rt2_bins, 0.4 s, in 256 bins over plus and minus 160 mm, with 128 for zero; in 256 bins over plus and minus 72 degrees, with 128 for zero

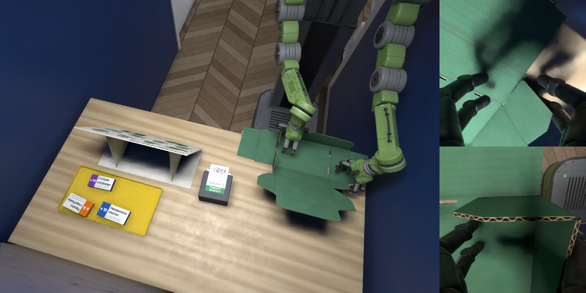R 499 -53 18, -1 6 -100, -100 3 1, 90, tips 19 -54 146, 18 52 148, -18 51 147, -18 -52 147. L 622 196 23, 0 -19 -98, 88 47 -9, 64, tips 18 40 142, 18 -40 142, -18 -40 142, -18 41 142. Base. Camera 1111 -249 1101, -42 -9 -90, -24 97 2

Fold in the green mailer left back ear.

0 128 128 128 128 128 128 57 128 127 128 128 131 128 128 131 128 128 126 128 105 99 150 128 135 165 124 128 128 128 128 128 128 128 128 128 128 127 128 128 128 128
